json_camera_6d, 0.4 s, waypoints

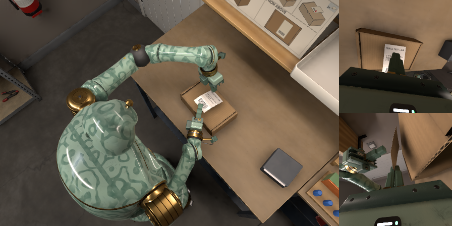R 137 -28 1181, 21 -91 36, 6 38 92, 0. L 195 -107 1170, 27 52 81, 53 62 -58, 0. Base. Camera 1225, -12 -35 -93
{"right": {"position": [0.137, -0.028, 1.181], "rotation": [0.977, 0.168, -0.133, 0.060, 0.381, 0.922], "gripper": 0.000}, "left": {"position": [0.195, -0.107, 1.170], "rotation": [0.801, -0.589, 0.109, 0.534, 0.618, -0.577], "gripper": 0.000}, "base": [0.000, 0.000, 0.000]}

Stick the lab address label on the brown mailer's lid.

{"right": {"position": [0.138, -0.028, 1.180], "rotation": [0.977, 0.168, -0.133, 0.060, 0.381, 0.923], "gripper": 0.000}, "left": {"position": [0.195, -0.107, 1.171], "rotation": [0.801, -0.589, 0.109, 0.534, 0.618, -0.577], "gripper": 0.000}, "base": [0.000, 0.000, 0.000]}
